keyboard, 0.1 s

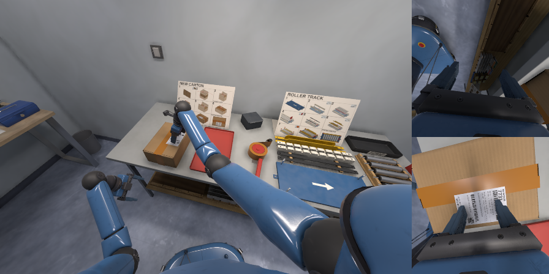R -176 582 568, -30 95 10, 30 0 96, 65. L -364 715 311, 37 90 24, 14 -30 94, 94. Base. Camera 703, 0 72 70, 100 0 0

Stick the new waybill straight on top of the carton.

-
